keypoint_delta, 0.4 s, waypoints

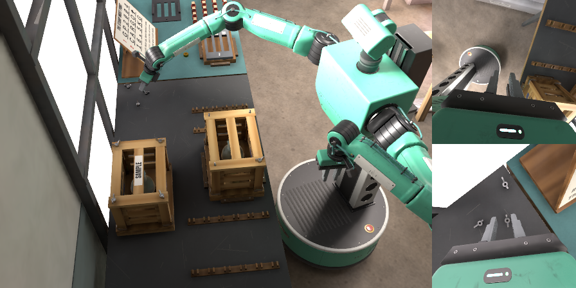R -356 1413 1504, -39 91 14, 34 0 94, 32. L 352 1201 837, -1 100 0, -100 -1 -10, 24. Base. Camera 1472, -1 77 63, 100 2 0

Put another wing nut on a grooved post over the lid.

R504542503499500502500500501 L500500500 B500500500
